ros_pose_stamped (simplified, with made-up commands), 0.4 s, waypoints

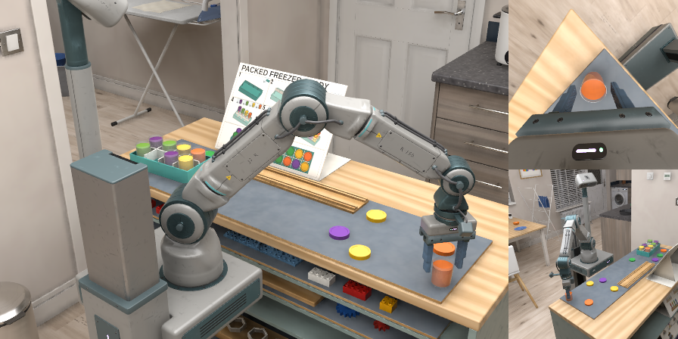R 361 -497 59, -1 0 -100, -76 65 1, 65. Base. Camera -840 -948 910, 69 57 -44, 63 -78 -2
pose: {position: {x: 0.3611, y: -0.4966, z: 0.0592}, orientation: {x: 0.417, y: -0.909, z: -0.004, w: 0.003}}
gripper: {position: 0.0653}
base: {forward: 0.0000, left: 0.0000, turn_left: 0.000}

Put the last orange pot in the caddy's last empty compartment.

pose: {position: {x: 0.3614, y: -0.4966, z: 0.0578}, orientation: {x: 0.417, y: -0.909, z: -0.003, w: 0.003}}
gripper: {position: 0.0343}
